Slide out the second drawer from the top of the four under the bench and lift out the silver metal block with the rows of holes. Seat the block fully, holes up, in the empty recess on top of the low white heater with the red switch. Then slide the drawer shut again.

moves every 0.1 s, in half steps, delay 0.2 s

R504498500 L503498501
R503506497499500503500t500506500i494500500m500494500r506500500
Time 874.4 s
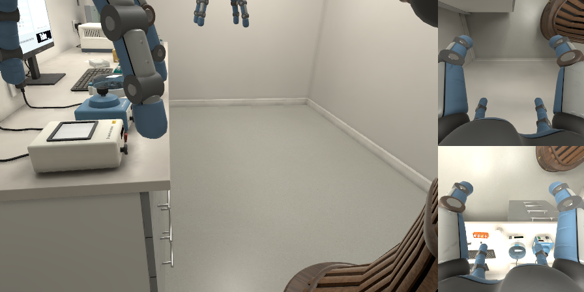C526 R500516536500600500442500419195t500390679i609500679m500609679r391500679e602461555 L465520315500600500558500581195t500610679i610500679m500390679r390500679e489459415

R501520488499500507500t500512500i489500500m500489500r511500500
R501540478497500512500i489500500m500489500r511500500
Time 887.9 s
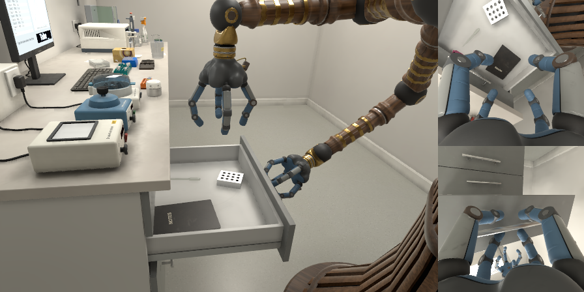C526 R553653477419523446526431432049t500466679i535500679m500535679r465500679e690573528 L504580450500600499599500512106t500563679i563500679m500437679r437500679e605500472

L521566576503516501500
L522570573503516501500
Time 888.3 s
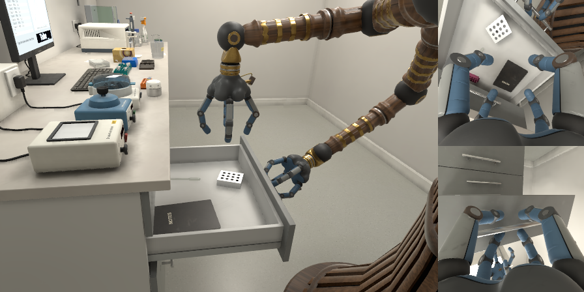C526 R553654477419522446526431432049t500466679i535500679m500535679r465500679e690573528 L509595468500600499600500500106t500563679i563500679m500437679r437500679e611507470

L519576566503518501500e499540492
L517572556503518501500e497538493
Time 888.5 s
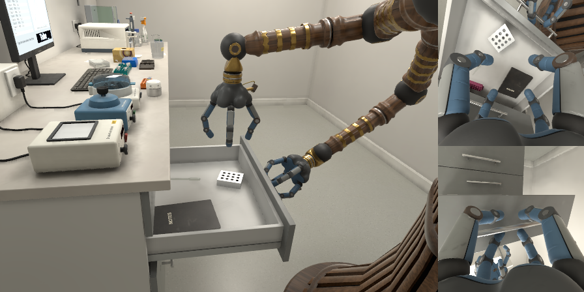C526 R553653477419522446526431432049t500466679i535500679m500535679r465500679e690573528 L511603477500600499600500494106t500563679i563500679m500437679r437500679e612511469

L512566545503514501500
L508550532503510501500
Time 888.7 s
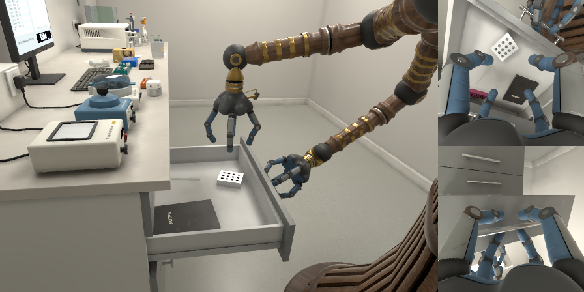C526 R553653477419523446526431432049t500466679i535500679m500535679r465500679e690573528 L514612484500600499599500487106t500563679i563500679m500437679r437500679e613515468

L504532518503508501500
L502514505
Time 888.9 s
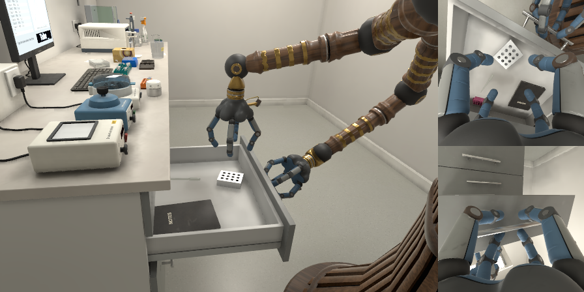C526 R553653477419523446526431432049t500466679i535500679m500535679r465500679e690573528 L515620490500600499598500482106t500563679i563500679m500437679r437500679e612519467

hold
hold
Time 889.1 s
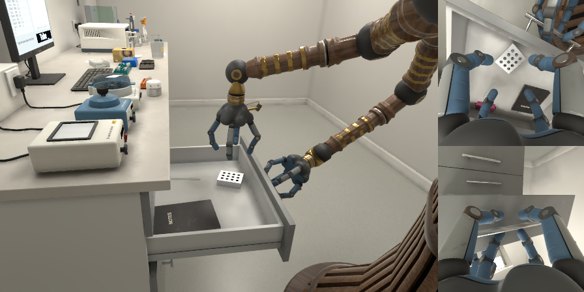C526 R553653477419523446526431432049t500466679i535500679m500535679r465500679e690573528 L516624492500600500598500479106t500563679i563500679m500437679r437500679e612522466

L499498498
hold
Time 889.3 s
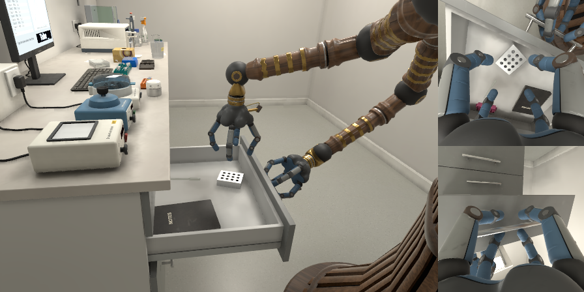C526 R553653477419522446526431432049t500466679i535500679m500535679r465500679e690573528 L516625492500600500598500478106t500563679i563500679m500437679r437500679e612522466

hold
L500498496
R501498497 L500496496
hold
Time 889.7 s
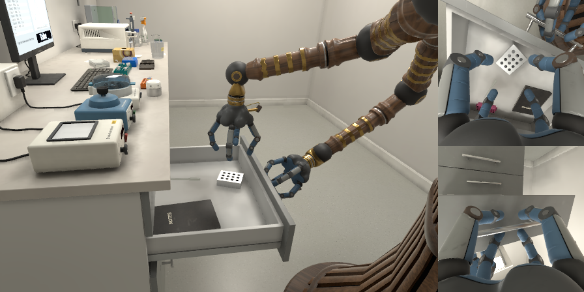C526 R553653477419522446526431432049t500466679i535500679m500535679r465500679e690573528 L516624493500600500598500478106t500563679i563500679m500437679r437500679e612522466

hold
hold
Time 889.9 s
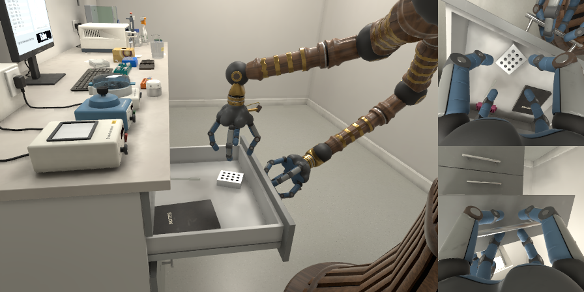C526 R553653477419522446526431432049t500466679i535500679m500535679r465500679e690573528 L516624492500600500598500478106t500563679i563500679m500437679r437500679e612522466

Lt500489502i494500500m500493500r505500500
Lt500491503
Lt500490502i495500500r505500500
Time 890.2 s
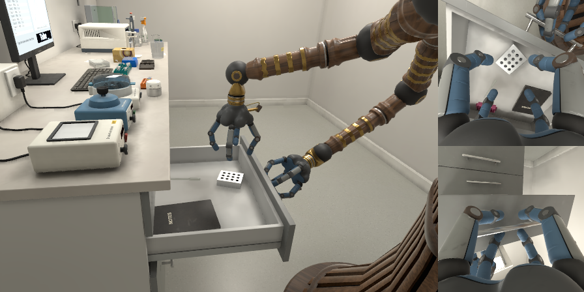C526 R553653477419522446526431432049t500466679i535500679m500535679r465500679e690573528 L516624492500600500598500478106t500563679i563500679m500437679r437500679e612522466

Lt500480496
Lt500476493
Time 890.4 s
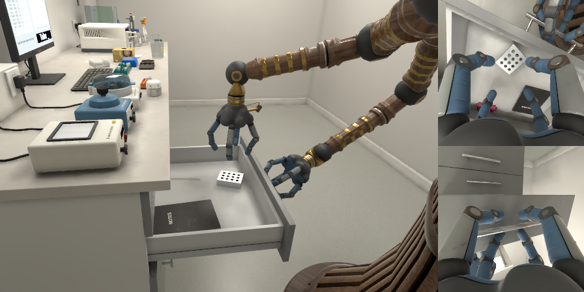C526 R553653477419522446526431432049t500466679i535500679m500535679r465500679e690573528 L516624492500600500598500478103t500554682i558500679m500431679r441500679e612522466

Lt500478493
Lt500482494
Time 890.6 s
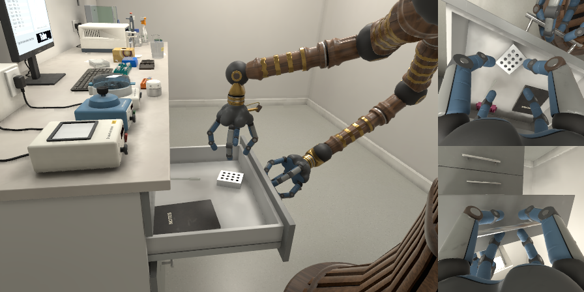C526 R553653477419522446526431432049t500466679i535500679m500535679r465500679e690573528 L516624492500600500598500479093t500544680i558500679m500431679r442500679e612522466

Lt500484494
Lt500485494
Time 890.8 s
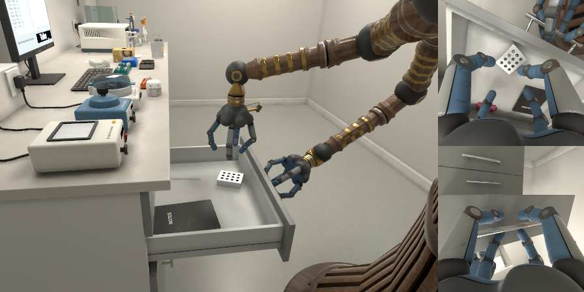C526 R553653477419522446526431432049t500466679i535500679m500535679r465500679e690573528 L516624492500600500598500478079t500530675i558500679m500431679r442500679e612522466

Lt500485494
Lt500486494
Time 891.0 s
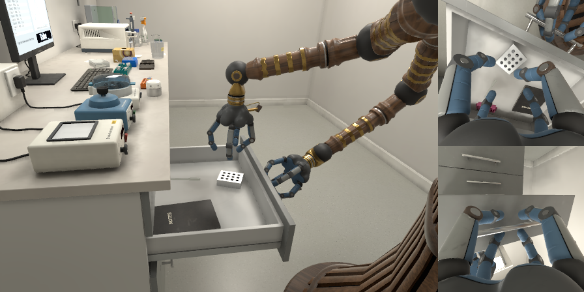C526 R553653477419522446526431432049t500466679i535500679m500535679r465500679e690573528 L516624492500600500598500479069t500519672i558500679m500431679r442500679e612522466

Lt500486493
L501500497t500486492
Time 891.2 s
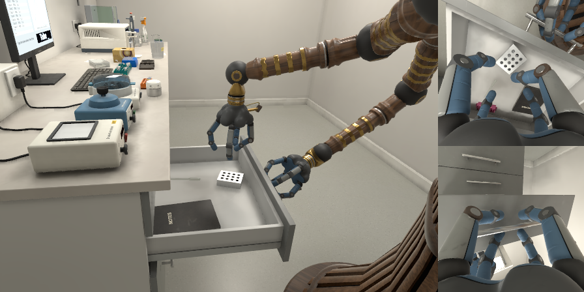C526 R553653477419522446526431432049t500466679i535500679m500535679r465500679e690573528 L516624492500600500598500479060t500511668i558500679m500431679r442500679e612522466

L500510496t500487491
L500524496t500487490
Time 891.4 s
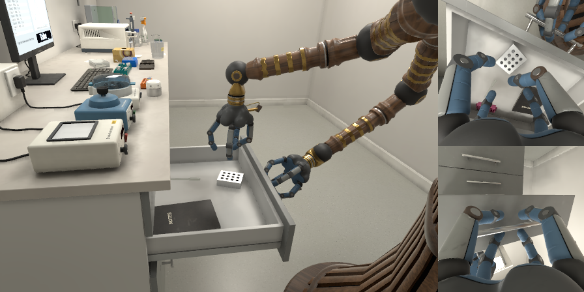C526 R553653477419522446526431432049t500466679i535500679m500535679r465500679e690573528 L516624492500600500598500479051t500502664i558500679m500431679r442500679e612522466

L498540495500502500500t500485483
L498554496t500485485e482528495
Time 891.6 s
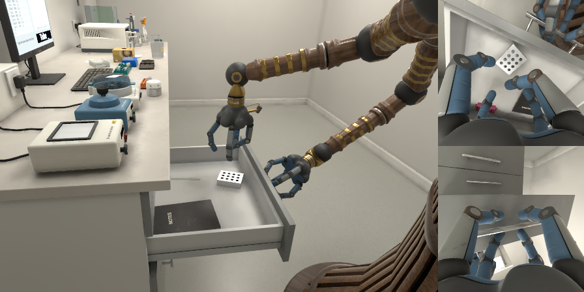C526 R553653477419522446526431432049t500466679i535500679m500535679r465500679e690573528 L516626492500600500598500479042t500493658i558500679m500431679r442500679e612523466

L498562495t500486485e480530494
L498564496t500488484
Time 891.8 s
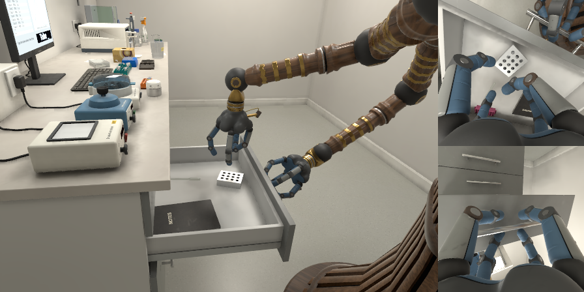C526 R553653477419522446526431432049t500466679i535500679m500535679r465501679e690573528 L515631492500600500597500478033t500484648i558500679m500431679r442500679e611526465

L501564497t500490485
L501560497t500493488
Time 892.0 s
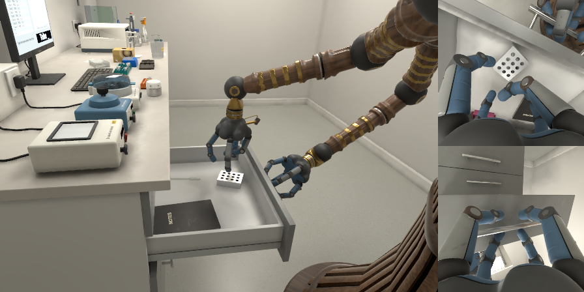C526 R553653477419523446526431432049t500466679i535500679m500535679r465500679e690573528 L515639491500600500597500478025t500475640i558500679m500431679r442500679e609529465

L501550497t500496491
L501538497t500498494
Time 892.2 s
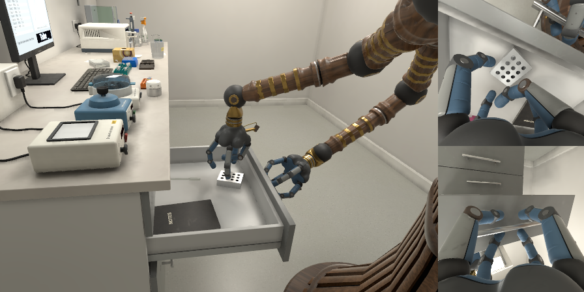C526 R553653477419522446526431432049t500466679i535500679m500535679r465501679e690573528 L515646492500600500597500478018t500469629i558500679m500431679r442500679e607533463

L501526497t500499495e488512499
L501518497t500500498
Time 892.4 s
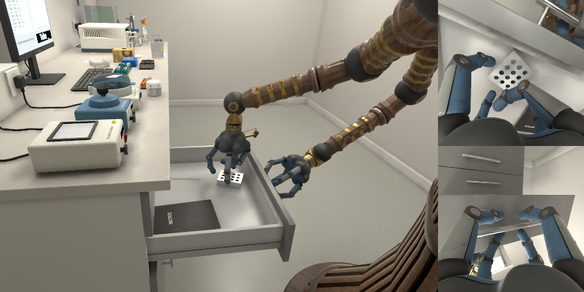C526 R553653477419523446526431432049t500466679i535500679m500535679r465500679e690573528 L515651492500600500597500478016t500466624i558500679m500431679r442500679e606537462

L500510500
Lt500500501
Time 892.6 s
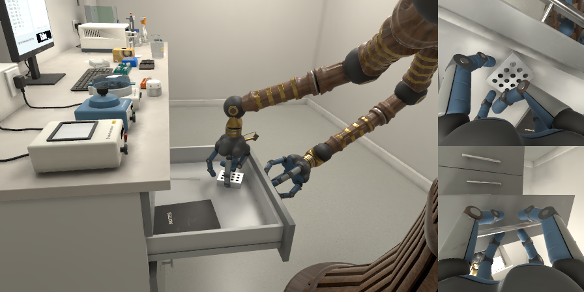C526 R553653477419523446526431432049t500466679i535500679m500535679r465500679e690573528 L515654491500600500597500478015t500466621i558500679m500431679r442500679e605538462

L501498497
hold
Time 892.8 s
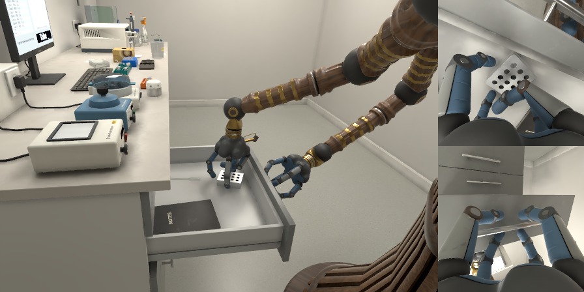C526 R553653477419522446526431432049t500466679i535500679m500535679r465500679e690573528 L515655492500600500597500478016t500466621i558500679m500431679r442500679e604539462

hold
hold
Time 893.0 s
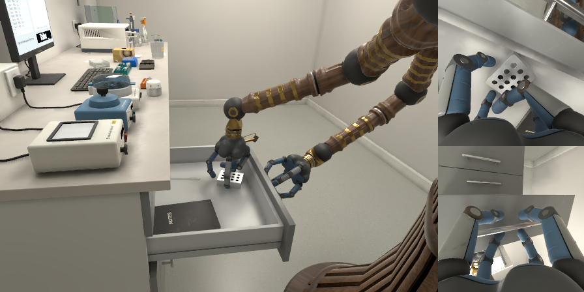C526 R553653477419522446526431432049t500466679i535500679m500535679r465500679e690573528 L515655491500600500597500478015t500466622i558500679m500431679r442500679e604539462

Li494500502r506500502
hold
Li487500497r513500497
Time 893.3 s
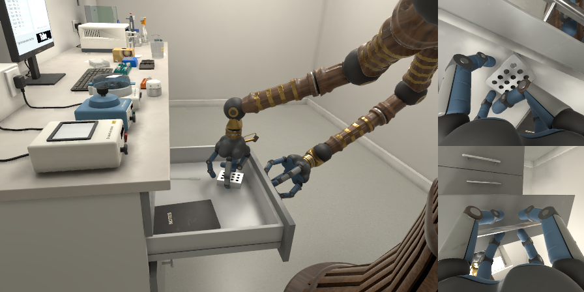C526 R553653477419522446526431432049t500466679i535500679m500535679r465500679e690573528 L515655491500600500597500478015t500466622i557500679m500431679r442500679e604539462

Li487500497r513500497
Li487500496r513500496
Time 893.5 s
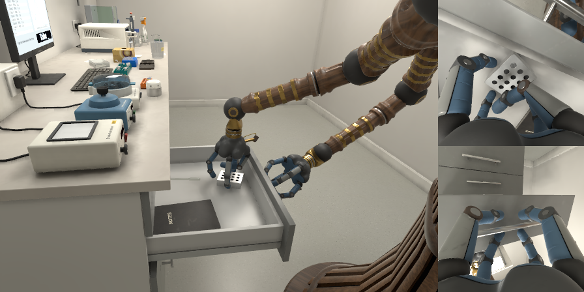C526 R553653477419522446526431432049t500466679i535500679m500535679r465500679e690573528 L515655491500600500597500478015t500466622i553500681m500431679r447500681e604539462

Li487500496r513500496
Li487500496r513500496
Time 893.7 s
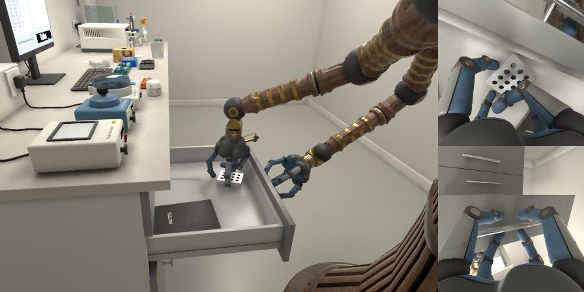C526 R553653477419522446526431432049t500466679i535500679m500535679r465500679e690573528 L515655492500600500597500478015t500466622i546500678m500431679r455500678e604539462

hold
Lt500500501
hold
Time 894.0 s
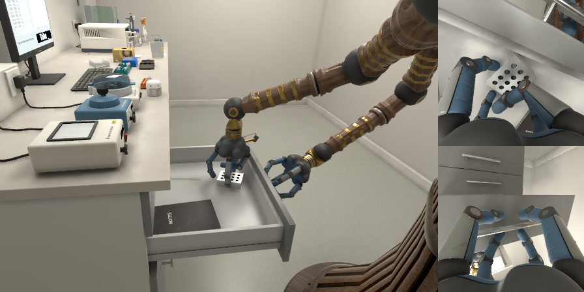C526 R553653477419522446526431432049t500466679i535500679m500535679r465500679e690573528 L515655491500600500597500478015t500466622i546500678m500431679r456500678e604539462

Lt500500499
Lt500500499
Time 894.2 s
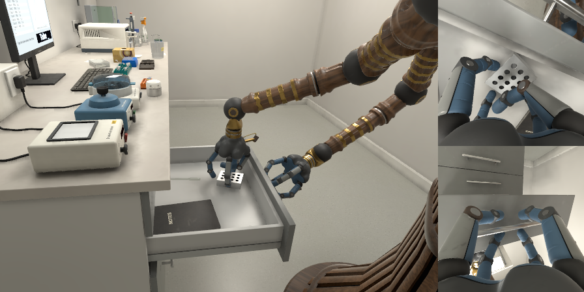C526 R553653477419522446526431432049t500466679i535500679m500535679r465500679e690573528 L515655491500600500597500478015t500466623i546500678m500431679r456500678e604539462

L499496498
L499486498
L499470498
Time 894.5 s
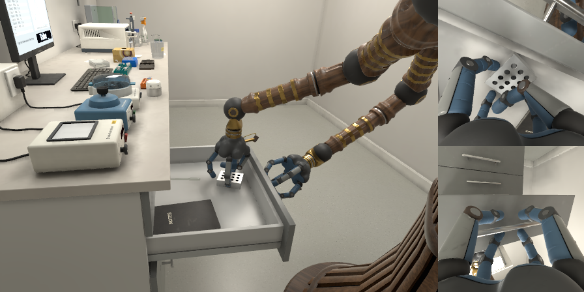C526 R553653477419522446526431432049t500466679i535500679m500535679r465500679e690573528 L515655491500600500597500478015t500466622i546500678m500431679r456500678e604539462

L502448499
L501428497e513462514
